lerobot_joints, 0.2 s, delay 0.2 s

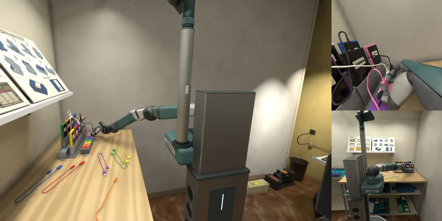R joints -47 90 31 -12 68, 635 665 42, 6 87 -49, 100 -2 8, 4, tips 21 33 107, 19 59 107, 6 45 62. Torso joints 650. Base. Camera -698 430 501, 94 -27 -20, -27 -96 3
{"j1.pos": -46.8, "j2.pos": 90.3, "j3.pos": 31.4, "j4.pos": -11.7, "j5.pos": 67.8, "grip.pos": 5, "thumb_x.pos": 20.8, "thumb_y.pos": 32.9, "thumb_z.pos": 106.6, "index_x.pos": 19.3, "index_y.pos": 59.1, "index_z.pos": 107.2, "middle_x.pos": 6.0, "middle_y.pos": 45.4, "middle_z.pos": 62.4, "t1.pos": 649.6, "forward.pos": 0.0, "left.pos": 0.0, "turn_left.pos": 0.0}

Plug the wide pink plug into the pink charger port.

{"j1.pos": -46.7, "j2.pos": 88.0, "j3.pos": 34.6, "j4.pos": -11.9, "j5.pos": 67.9, "grip.pos": 0, "thumb_x.pos": 20.7, "thumb_y.pos": 52.0, "thumb_z.pos": 95.8, "index_x.pos": 21.2, "index_y.pos": 43.2, "index_z.pos": 97.4, "middle_x.pos": 6.0, "middle_y.pos": 45.5, "middle_z.pos": 62.3, "t1.pos": 649.2, "forward.pos": 0.0, "left.pos": 0.0, "turn_left.pos": 0.0}
